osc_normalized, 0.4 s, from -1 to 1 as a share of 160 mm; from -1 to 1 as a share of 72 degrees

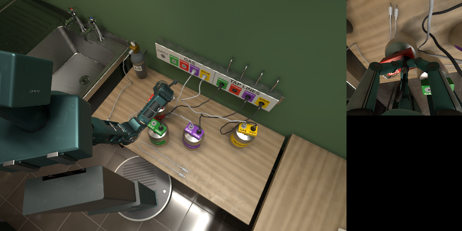R 363 -299 242, 10 11 -99, -99 6 -9, 11, tips 0 -12 149, 14 8 150, -12 7 150. Base. Camera -214 -284 1293, 40 -6 -91, -19 -98 -2

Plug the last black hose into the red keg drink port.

[0.007, -0.001, -0.097, 0.000, 0.000, 0.000, 0.37, 0.000, 0.000, 0.000, 0.000, 0.000, 0.000, 0.000, 0.000, 0.000, 0.000, 0.000, 0.000]
